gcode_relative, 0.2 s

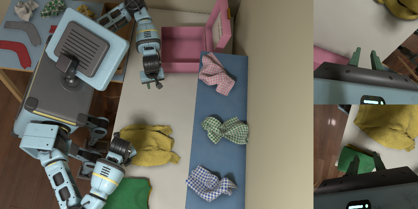R 367 -238 936, 0 0 -100, 77 64 0, 40. L 436 169 943, 2 1 -100, -94 -34 -2, 31. Base. Camera 578 -639 2399, -7 43 -90, 99 13 -1

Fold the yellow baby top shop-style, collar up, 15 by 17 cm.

T1 G91 G1 X1.0 Y3.1 Z-5.2 A0.0 B0.0 C3.4 S40.0
T2 G91 G1 X-10.4 Y-17.9 Z-5.3 A0.1 B0.4 C-7.4 S30.5
